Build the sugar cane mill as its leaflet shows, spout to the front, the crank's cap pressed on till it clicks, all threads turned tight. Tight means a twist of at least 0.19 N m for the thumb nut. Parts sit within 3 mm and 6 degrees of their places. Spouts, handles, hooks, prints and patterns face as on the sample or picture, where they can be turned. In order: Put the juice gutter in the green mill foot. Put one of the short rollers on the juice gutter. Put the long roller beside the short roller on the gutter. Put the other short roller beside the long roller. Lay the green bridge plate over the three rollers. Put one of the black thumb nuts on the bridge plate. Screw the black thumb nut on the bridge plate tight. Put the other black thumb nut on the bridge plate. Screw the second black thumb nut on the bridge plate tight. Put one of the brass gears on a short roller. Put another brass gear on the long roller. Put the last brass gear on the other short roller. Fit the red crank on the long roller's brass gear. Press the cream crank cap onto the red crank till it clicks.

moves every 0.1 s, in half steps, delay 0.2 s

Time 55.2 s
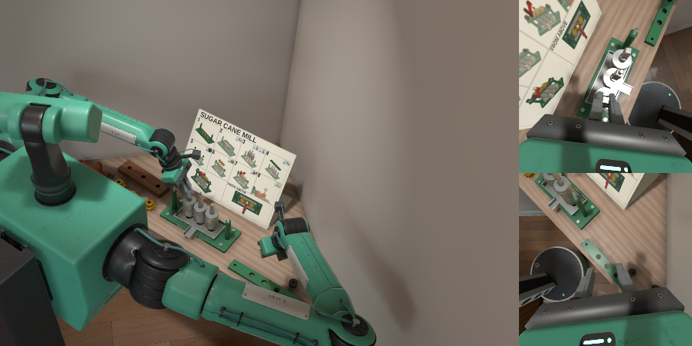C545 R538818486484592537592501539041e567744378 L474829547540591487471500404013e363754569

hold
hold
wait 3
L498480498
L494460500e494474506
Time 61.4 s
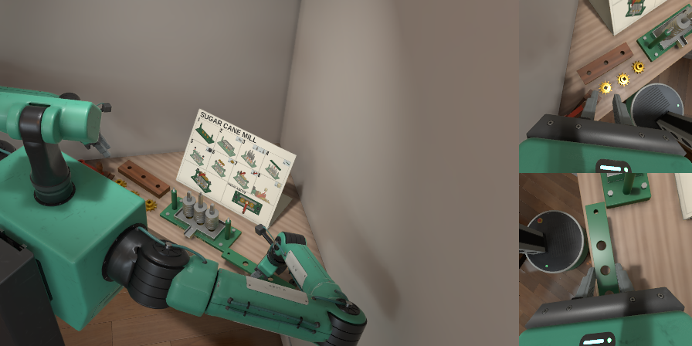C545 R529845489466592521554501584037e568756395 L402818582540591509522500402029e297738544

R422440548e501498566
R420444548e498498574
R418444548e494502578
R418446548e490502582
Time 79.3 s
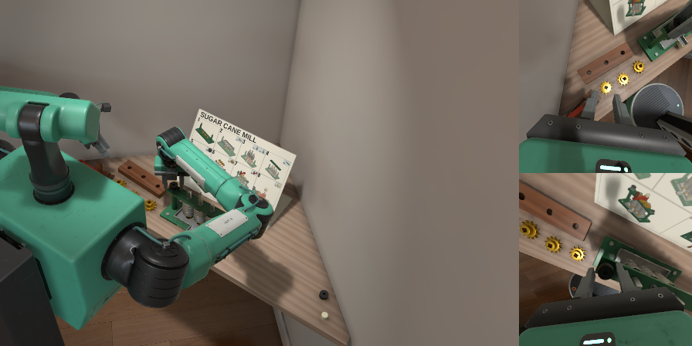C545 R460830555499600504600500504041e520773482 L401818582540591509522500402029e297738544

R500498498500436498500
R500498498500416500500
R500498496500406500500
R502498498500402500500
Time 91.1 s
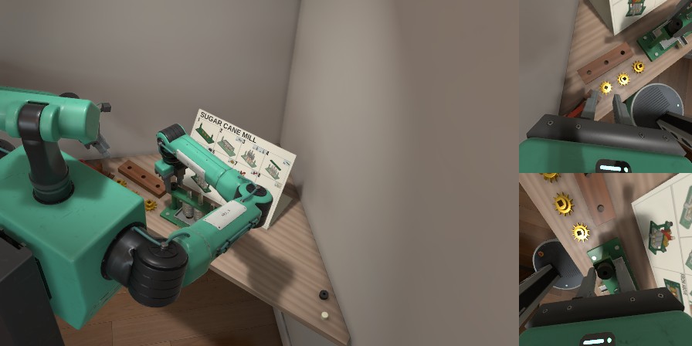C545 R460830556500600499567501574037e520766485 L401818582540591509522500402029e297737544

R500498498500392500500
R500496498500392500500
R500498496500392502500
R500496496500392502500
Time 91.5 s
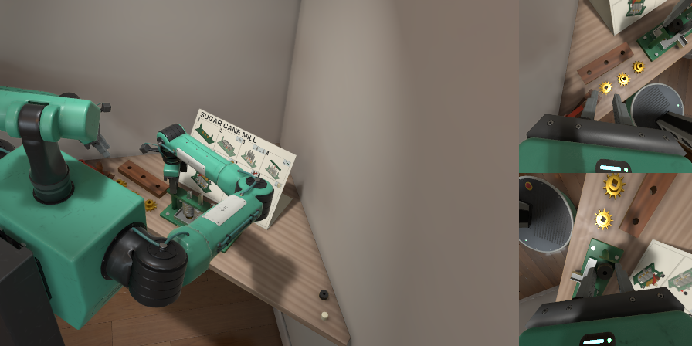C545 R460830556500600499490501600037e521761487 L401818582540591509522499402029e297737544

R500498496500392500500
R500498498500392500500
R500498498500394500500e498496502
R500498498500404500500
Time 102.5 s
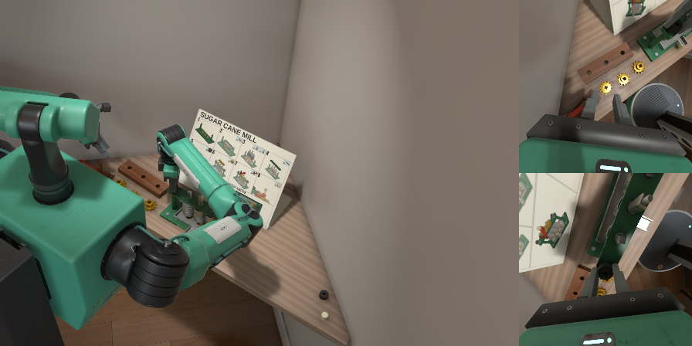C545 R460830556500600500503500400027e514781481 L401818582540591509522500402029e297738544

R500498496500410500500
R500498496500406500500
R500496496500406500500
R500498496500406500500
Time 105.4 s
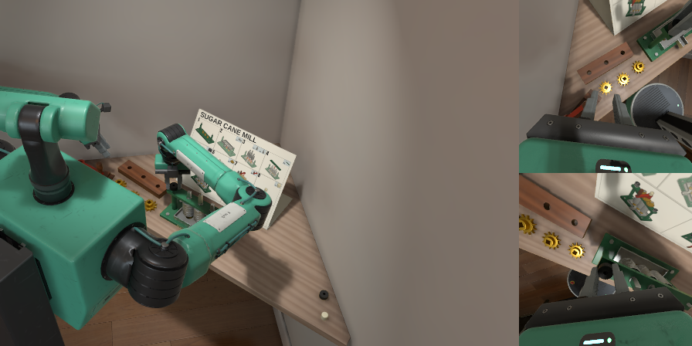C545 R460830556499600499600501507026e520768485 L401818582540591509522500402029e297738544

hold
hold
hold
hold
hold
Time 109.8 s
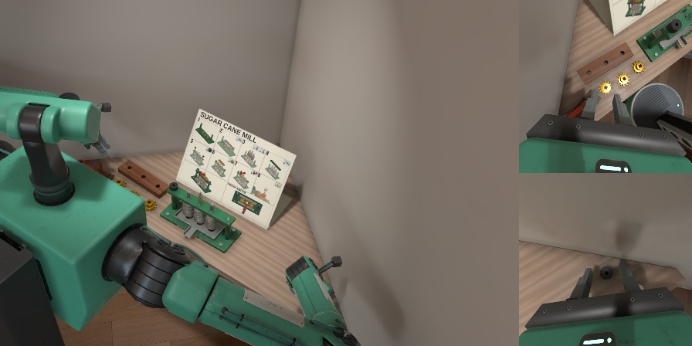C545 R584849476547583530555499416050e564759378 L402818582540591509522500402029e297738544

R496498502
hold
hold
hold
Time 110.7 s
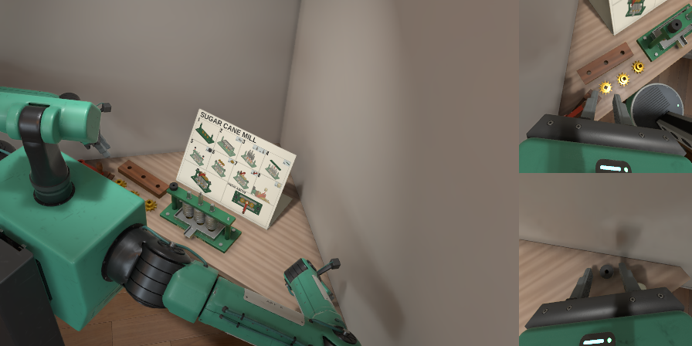C545 R584853476548582530554499416050e564760380 L402818582540591509522500402029e297738544

hold
hold
R498498498500500500460
R498498498500500500460
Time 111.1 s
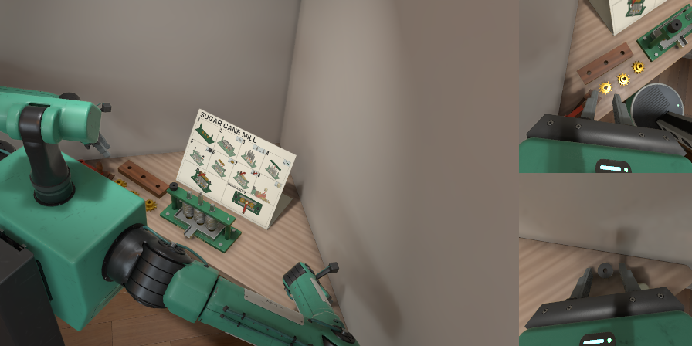C545 R584856476548582530554499416050e564762381 L402818582540591509522500402029e297738544

R498498500500500500460
R498498500500500500473
hold
R500498498
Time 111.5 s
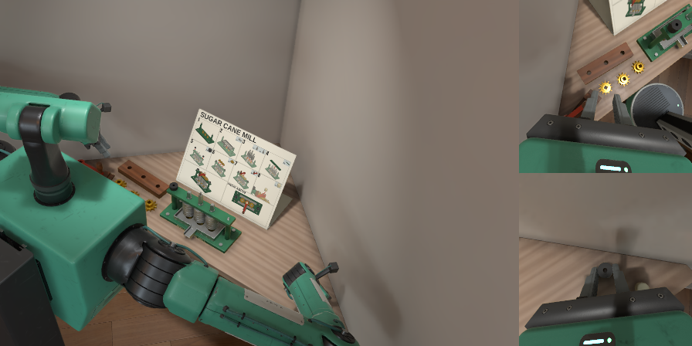C545 R583856476548583530554499416027e564762381 L402818582540591509522500402029e297738544

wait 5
R500498498
hold
hold
hold
R494478502500498500500
R484458507500496500500
R459448524500490500500
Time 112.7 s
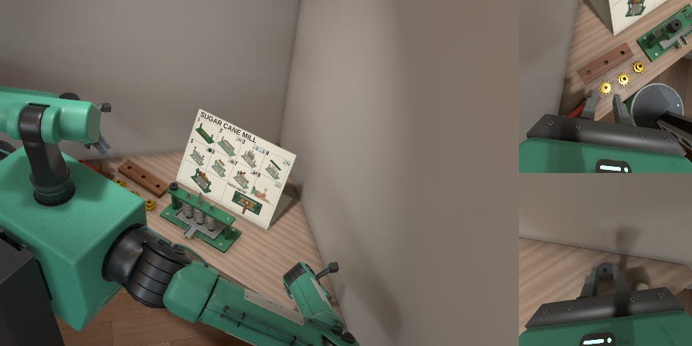C545 R583856476548583530554499416027e564762381 L402818582540591509522500402029e297738544

R436446541500484500500
R424448550500480500500
R417454552500480500500e506506532
R413458554500480500500e506510542
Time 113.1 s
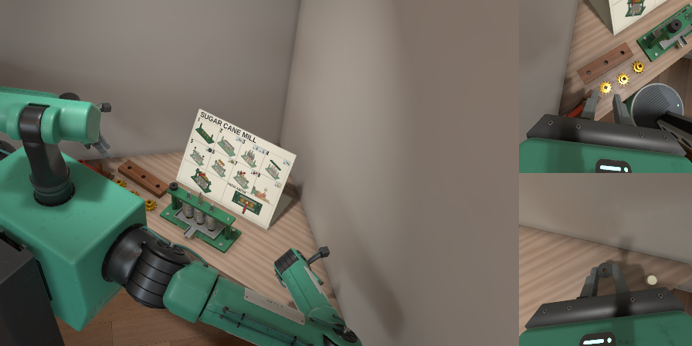C545 R573845483545583534562499421027e564760381 L402818582540591509522500402029e297738544

R413460556500478500500e504516546
R413464554502478500500e502518550
R413464554502478500500
R413464554500478500500
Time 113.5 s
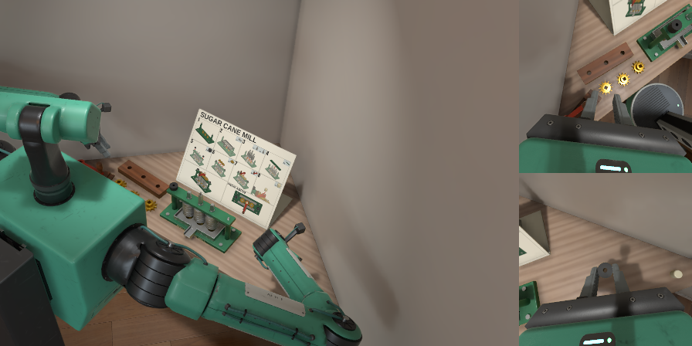C545 R554836495539583541574499432027e566762389 L402818582540591509522500402029e297738544

R413466556500478500500
R413468556500478500500
R411468554500478500500e492516576
R411470554502478500500e490512580
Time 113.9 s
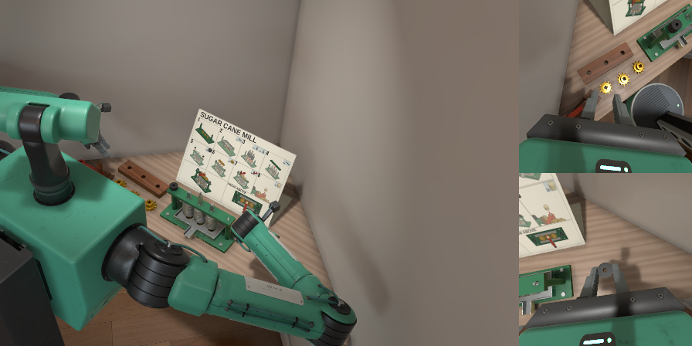C545 R535828508531582547584499446027e565767402 L402818582540591509522500402029e297738544

R411476554502478500500e486514579
R418484550500478500500
R430494545500482500500
R455512528500488502500
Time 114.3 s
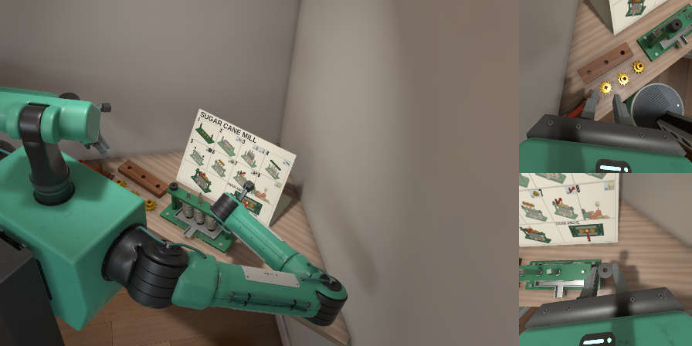C545 R515823521523582552592499461027e563770419 L401818582540591509522500402029e297738544

R477522511502494502500
R494514500
R500504498
R500498498500500500500
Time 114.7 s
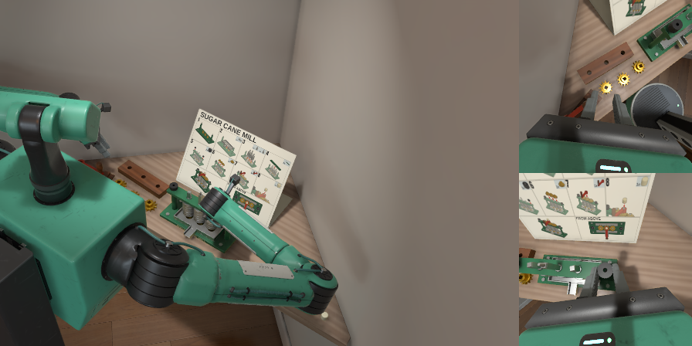C545 R506826526518582554595500468027e559774428 L401818582540591509522499402029e297738544

R500498498
hold
R500502498
R500506496
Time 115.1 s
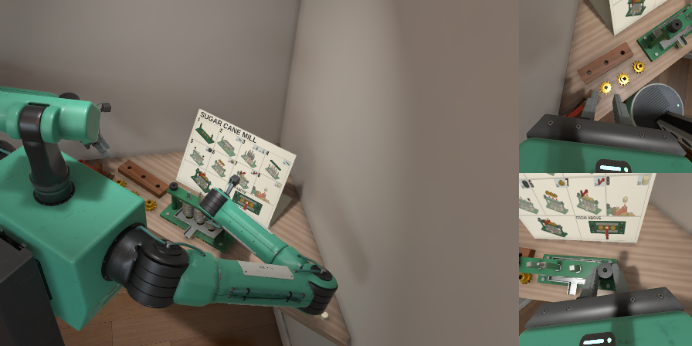C545 R506826527518582554595500468027e559775428 L401818582540591509522500402029e297738544

R500508496500498500500
R500508498
R500506498
R500506496
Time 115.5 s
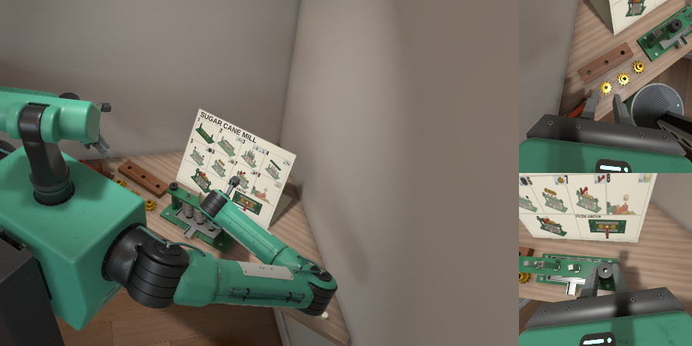C545 R506827526518582554595500469027e559775428 L401818582540591509522500402029e297738544

hold
hold
R500502498500500500514
hold
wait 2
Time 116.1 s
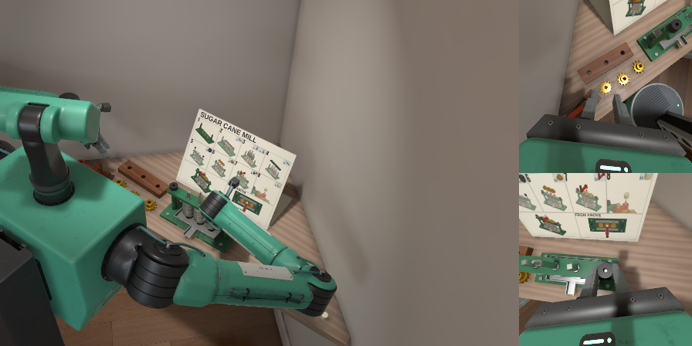C545 R506828526518582554595500469027e558776428 L401818582540591509522500402029e297738544

hold
hold
R500498496498500500500
R502498496494502502500
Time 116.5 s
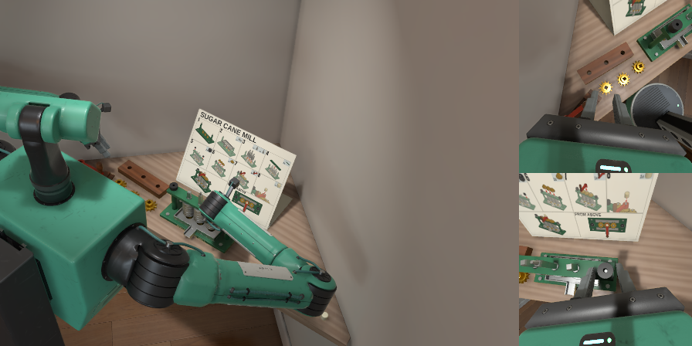C545 R506829527518582554595500469041e558776428 L401818582540591509522499402029e297738544

R502500498488502503500
R500502498478500507500
R498502498471498511500e498478538
R500502498467500510500
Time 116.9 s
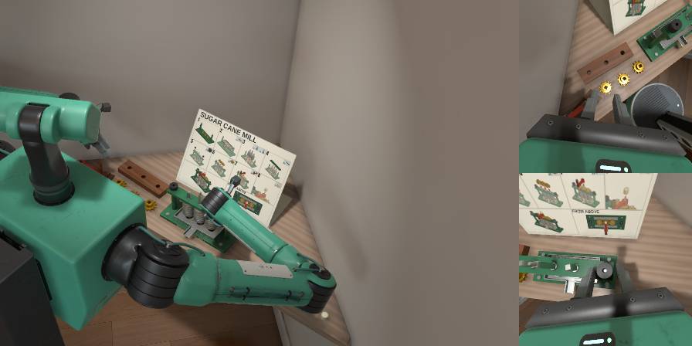C545 R506829526517587547595499468041e558775430 L401818582540591509522500402029e297738544

R500502496465500510500
R498500496467500512500
R500500496467500512500
R500498498469500511500
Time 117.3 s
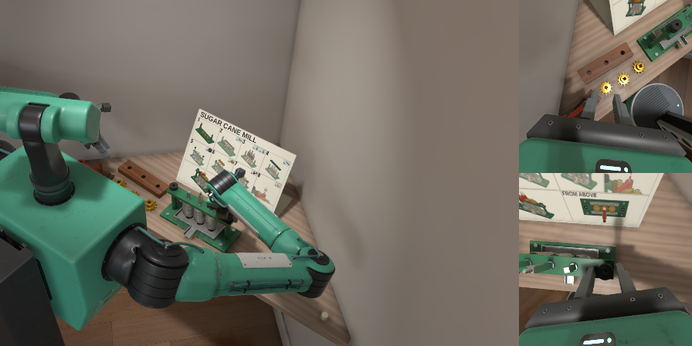C545 R506830526509597524595499469041e557771438 L401818582540591509522500402029e297738544

R498498498476500509500
R498498496482500507500
R500498496488494503500
R502498496494468500500
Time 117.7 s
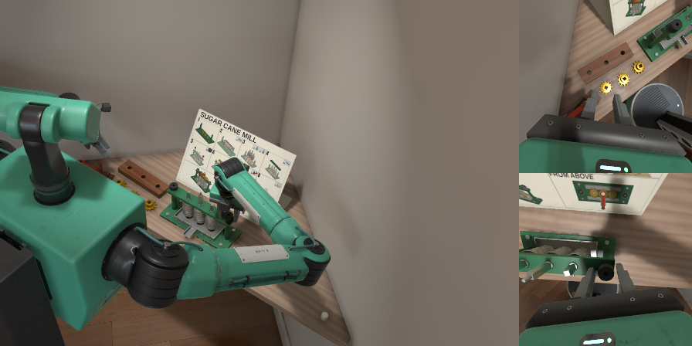C545 R506830526501600503595500469041e555770445 L401818582540591509522500402029e297738544

R502500496498440500500
R500500498500416500500
R500498498500400500500
R500498498500396502500
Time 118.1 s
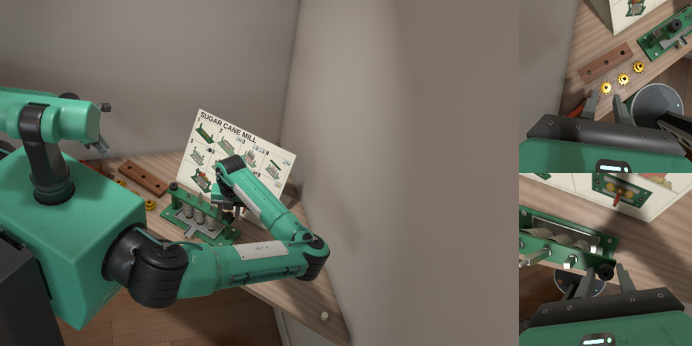C545 R506830526500600499600500501041e555768448 L401818582540591509522500402029e297738544

R500498496500394502500
R502498496500394500500
R502498498500394500500
R500498498500394502500
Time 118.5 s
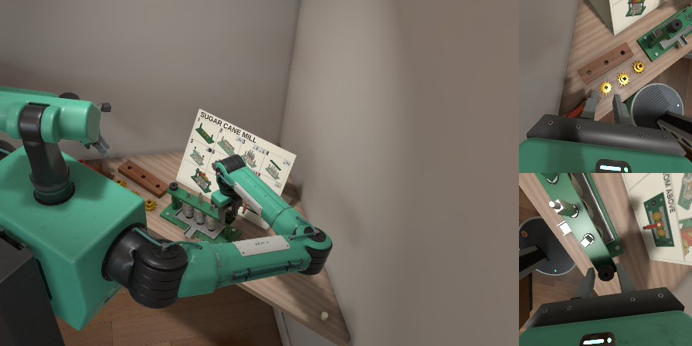C545 R506830526500600499569501573041e556763449 L401818582540591509522500402029e297738544

R500498498500394502500
R500498498500396500500e504474508
R500498496500396500500
R500498496500394502500
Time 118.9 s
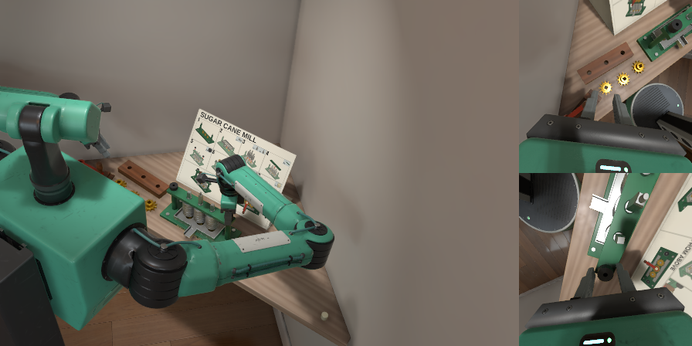C545 R506830526500600499494501600041e557759450 L401818582540591509522500402029e297738544

R500500496500396502500
R502498498500408500500
R500498498500426500500
R500498498500456500500
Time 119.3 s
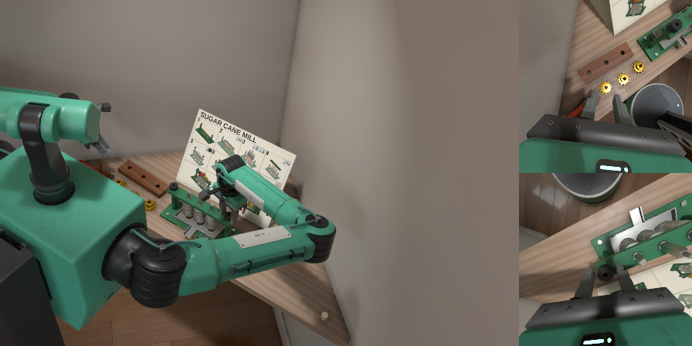C545 R506830526500600499425501566041e557754451 L401818582540591509522500402029e297738544

hold
hold
hold
hold
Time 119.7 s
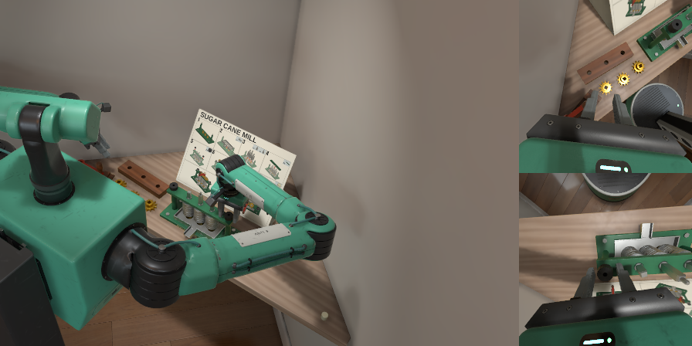C545 R506830526500600499410501544041e557753452 L401818582540591509522500402029e297738544

hold
hold
R500500496
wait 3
R502496498502514500460
R502494498502530500500
R502494496500550500500
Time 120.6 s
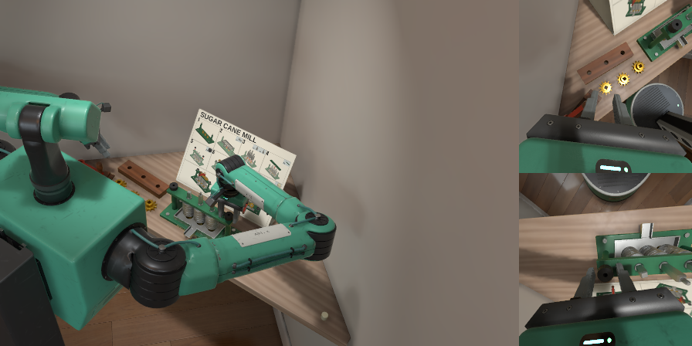C545 R506830526500600499410501544041e557753452 L401818582540591509522500402029e297738544

R502496496500568502500
R502496496500588500500
R502496496500602500500
R502496496502606500500
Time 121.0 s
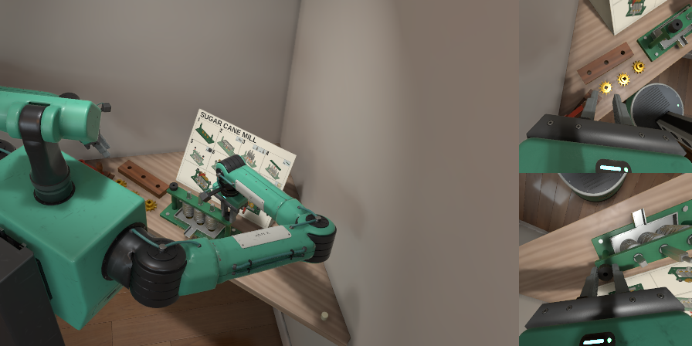C545 R506830526500600499432500573026e557755451 L401818582540591509522499402029e297738544

R502496496502606500500
R502496496500608500500
R502496496500608500500
R502496496502606500500
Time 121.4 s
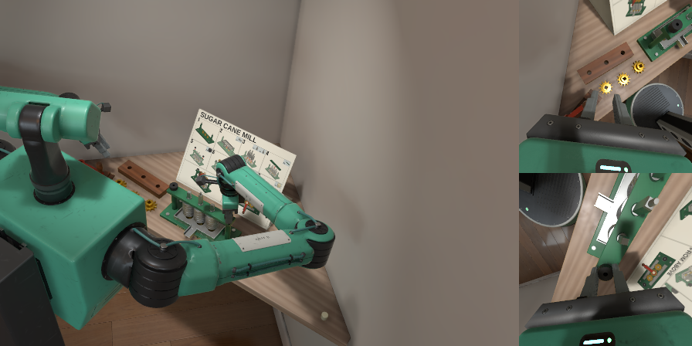C545 R506830526500600499505501600026e557759450 L401818582540591509522499402029e297738544

R502496496500606500500e496512498
R502494496500608500500
R502494496500608500500
R502494496500606500500
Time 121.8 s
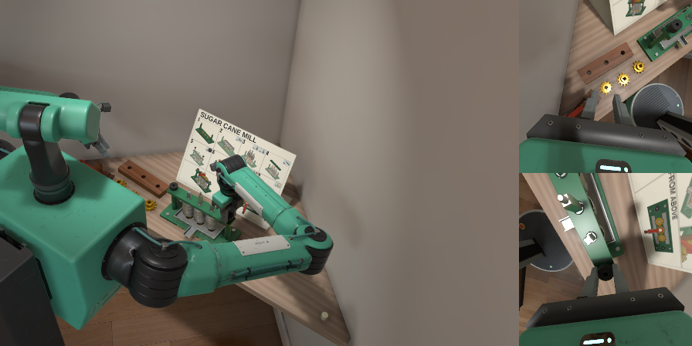C545 R506830526499600499576501565026e556763448 L401818582540591509522499402029e297738544

R502494496500608500500
R502494496500608500500
R502494496500606500500
R502494496500606500500
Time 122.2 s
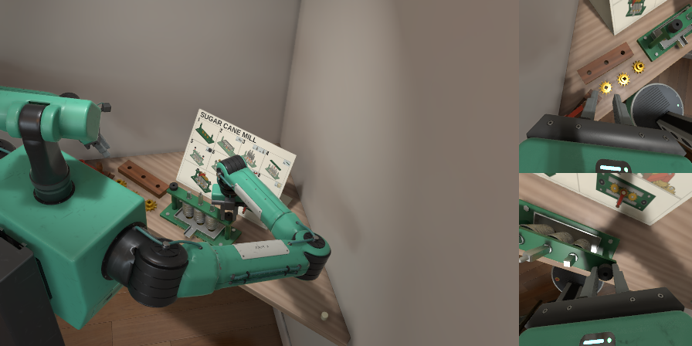C545 R506830526499600499599501488026e555767447 L401818582540591509522499402029e297737544

R502494496500608500500
R502494496500608500500
R502494496500606500500
R502494496500594500500
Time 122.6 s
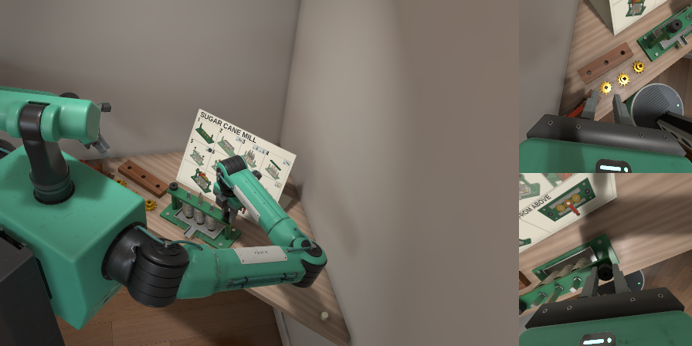C545 R506830526499600500559500419026e553773446 L401818582540591509522499402029e297737544

R502494496500570500511
R502494496500512500500
R502494496500452500500
R500498498500414500500
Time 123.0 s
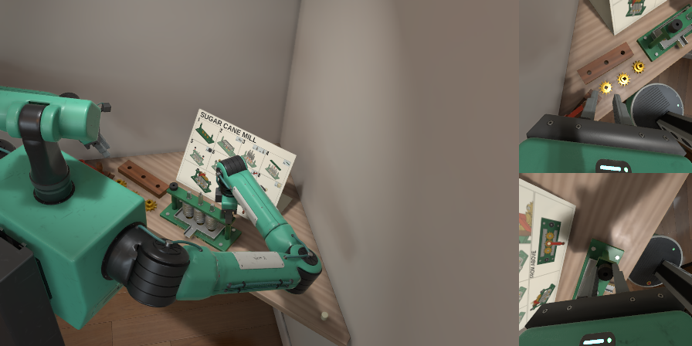C545 R506830526500600500494500400026e551778444 L401818582540591509522499402029e297737544

R500500498500396500500
R500498498500392500500
R500498498500392500500
R500498498500392500500
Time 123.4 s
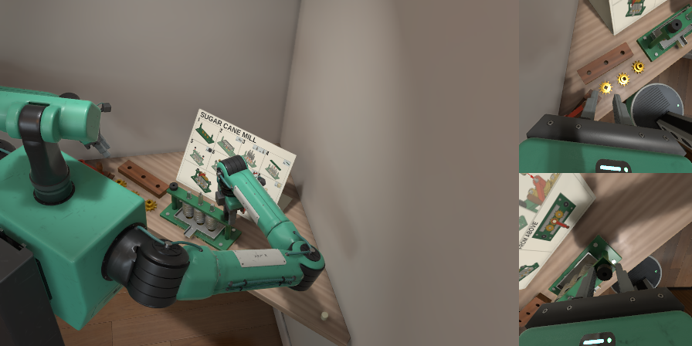C545 R507830526500600500548500412037e553774445 L401818582540591509522500402029e297737544

R500498496500392500500
R500498496500392500500
R500498498502392500500
R500498498500392500500
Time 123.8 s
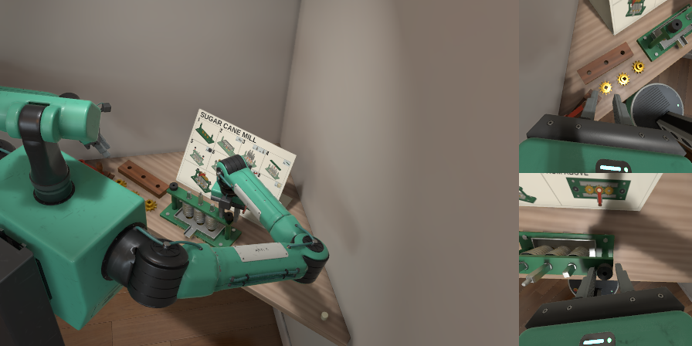C545 R507830526500600499597500476037e554769447 L401818582540591509522500402029e297737544

R500498498500392500500e505472512
R500498498500390500500
R500498496500390500500
R502498496500392500500
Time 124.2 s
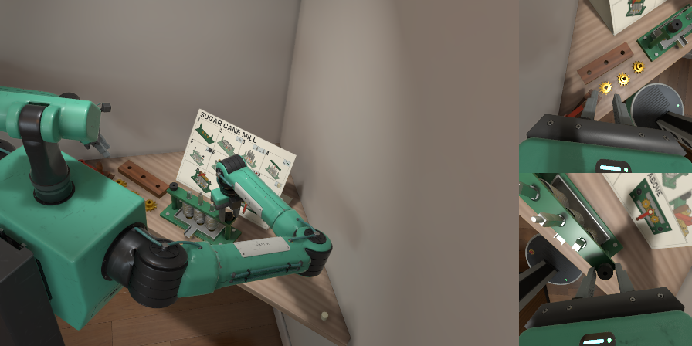C545 R507830526500600499583500555037e556763449 L401818582540591509522500402029e297738544

R500498498500392502500
R500498498500392500500
R500498498500392500500
R500498498500392500500
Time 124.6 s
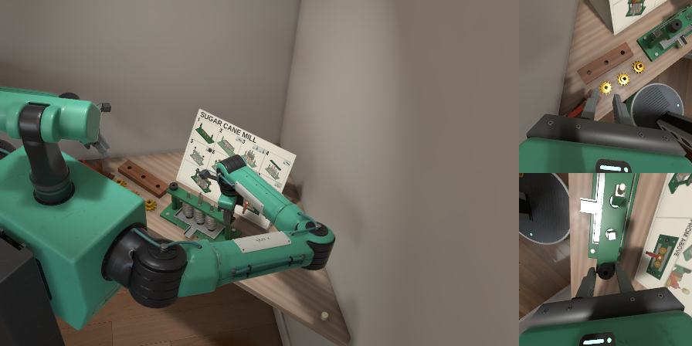C545 R507830526500600499515501599037e557758450 L401818582540591509522500402029e297738544

R500498498500392500500
R500498496500392500500
R502498496500394500500
R500498496500406500500
